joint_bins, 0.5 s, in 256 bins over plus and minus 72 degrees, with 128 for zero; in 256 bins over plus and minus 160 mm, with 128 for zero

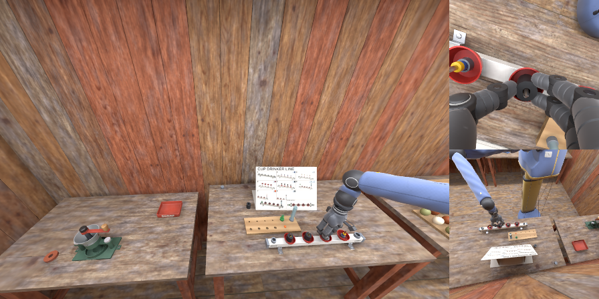R joints 29 88 -53 109 -70 -9 15, 478 -674 96, -2 -1 -100, -8 100 0, 18, tips 0 -20 176, 15 19 177, -15 21 178. Torso joints 895. Base. Camera 142 -33 887, 85 -20 -49, -23 -97 -1

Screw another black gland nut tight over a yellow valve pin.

126 129 130 128 129 130 219 5 128 128 128 128 128 128 128 128 128 128 128 128 128
